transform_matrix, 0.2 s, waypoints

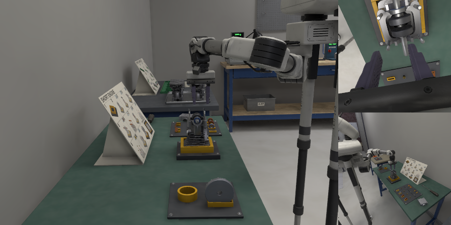R 597 -7 1031, 1 1 -100, 100 -1 1, 42. Base. Camera 666 1247 1290, 5 -97 -23, -100 -4 -4
matrix: 0.008 1.000 0.007 0.597 1.000 -0.008 0.010 -0.007 0.010 0.007 -1.000 1.031; gripper: 0.042
base: 0.000 0.000 0.000

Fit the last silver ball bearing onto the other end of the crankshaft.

matrix: 0.002 1.000 0.003 0.574 1.000 -0.002 0.004 -0.100 0.004 0.002 -1.000 1.005
base: 0.000 0.001 0.000
